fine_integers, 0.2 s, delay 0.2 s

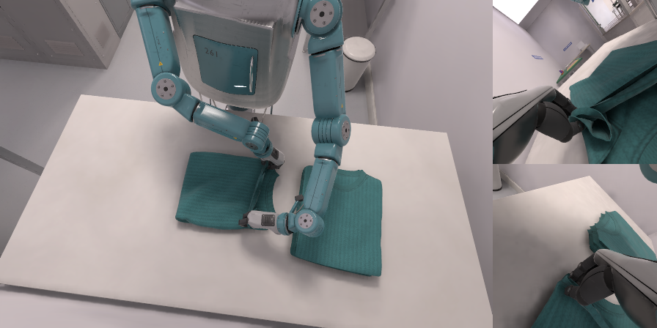R 306 201 35, 3 -27 -96, -11 96 -28, 0, tips 17 40 123, 22 55 125, 5 54 124. L 535 204 44, 8 -34 -94, -19 92 -34, 1, tips 16 -41 122, 21 -57 125, 4 -57 125. Base. Camera 672 225 860, -38 -11 -92, -29 96 1
30580,20100,3492,-1705,30921,-4358,0,1669,3961,12338,2235,5485,12491,515,5421,12422,53464,20412,4400,-3177,30356,-5380,78,1584,-4135,12219,2077,-5725,12527,429,-5700,12490,0,0,0

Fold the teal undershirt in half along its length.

30497,20513,3562,-1694,31005,-3476,3056,1487,1942,12425,2067,7215,12490,396,6946,12511,53340,21131,4367,-3216,30627,-4280,4359,1461,-1128,12403,2053,-7784,12501,390,-7610,12488,-7,19,-1
